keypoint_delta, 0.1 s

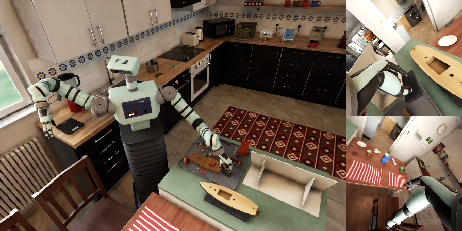R -656 624 801, 0 100 0, 28 0 -96, 81, tips 13 -10 103, 18 89 104, 3 90 105. L 237 994 800, -3 100 -8, -84 2 54, 11, tips 11 -26 105, 19 -62 107, 5 -36 62. Base. Camera 1164, -4 58 81, 100 7 0

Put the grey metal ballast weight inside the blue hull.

R499500500501500500501500500 L485503451516500491500500505t503487496i499512498m500500499 B500500500
